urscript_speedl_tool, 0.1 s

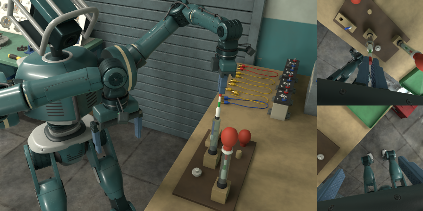R -108 560 681, 0 100 0, -85 0 -53, 110. L 218 545 941, -1 100 0, 4 0 -100, 7. Base. Camera 900, 0 55 84, 100 0 0

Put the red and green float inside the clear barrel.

speedl(in_tool([0.000, 0.000, 0.000, 0.00, 0.00, 0.00]), a=5) # right
rq_move(0) # right
speedl(in_tool([0.000, 0.004, 0.179, 0.00, 0.00, 0.00]), a=5) # left
rq_move(245) # left
set_base([0.000, 0.000, 0.00])
